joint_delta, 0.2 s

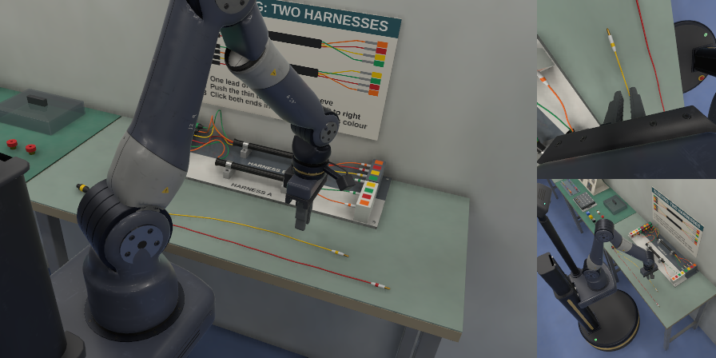R joints 27 30 106 0 44 -119, 389 -166 57, 0 0 -100, -100 -3 0, 14. Torso joints 456. Base. Camera -380 -430 691, 76 34 -55, 44 -89 6

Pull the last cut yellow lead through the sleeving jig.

R499501500498498504500 B500500500
